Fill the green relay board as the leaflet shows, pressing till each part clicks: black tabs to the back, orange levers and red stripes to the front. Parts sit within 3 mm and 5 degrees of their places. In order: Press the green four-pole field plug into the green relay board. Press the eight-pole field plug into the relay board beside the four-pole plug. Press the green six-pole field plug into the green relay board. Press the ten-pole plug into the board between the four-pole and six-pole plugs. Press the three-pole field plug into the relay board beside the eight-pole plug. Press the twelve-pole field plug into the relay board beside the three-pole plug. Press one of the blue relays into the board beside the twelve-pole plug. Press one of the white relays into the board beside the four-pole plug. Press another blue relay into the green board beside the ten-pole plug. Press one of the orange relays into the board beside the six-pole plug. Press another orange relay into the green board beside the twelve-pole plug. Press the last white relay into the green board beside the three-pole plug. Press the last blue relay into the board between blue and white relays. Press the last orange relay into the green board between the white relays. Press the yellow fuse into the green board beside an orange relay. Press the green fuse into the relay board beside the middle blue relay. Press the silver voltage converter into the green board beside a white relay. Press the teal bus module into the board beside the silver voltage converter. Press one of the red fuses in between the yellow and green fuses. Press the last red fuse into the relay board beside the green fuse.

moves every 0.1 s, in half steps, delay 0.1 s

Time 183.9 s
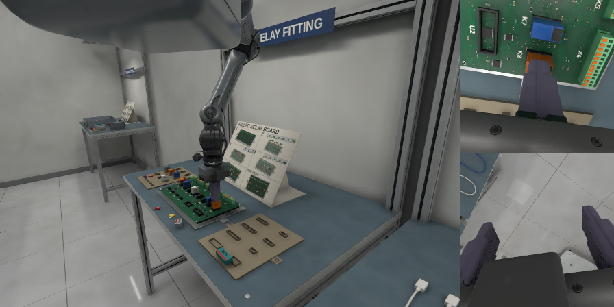C516 R545499233500600500483500402094e483393208 L484599443500600500581500558000e514466476

L500482500
L500478500
L500482500
L500490500
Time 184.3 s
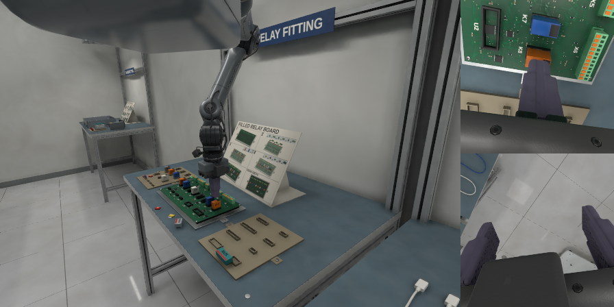C516 R545499233500600500483500402094e483393208 L484595444500600500581500558000e514463477

hold
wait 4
L499500502
hold
hold
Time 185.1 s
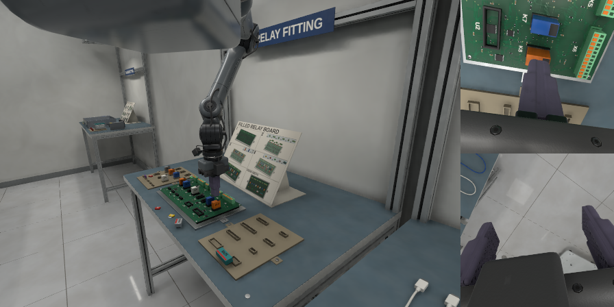C516 R545499233500600500483500402094e483393208 L484594444500600500581500558000e513461477

hold
B498502503
B491506514
B482511528
B472517541
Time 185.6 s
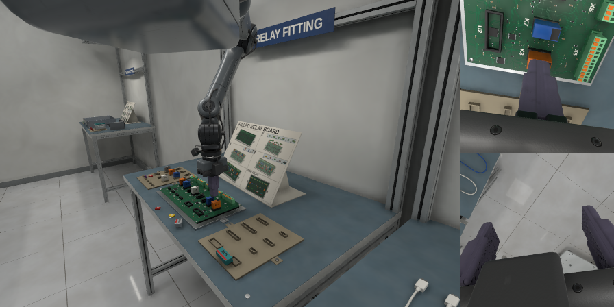C516 R546499235500600500484500401094e484393210 L481594445500600500580500560000e510461479

B465521553
B459524562
B455526568
B452526570
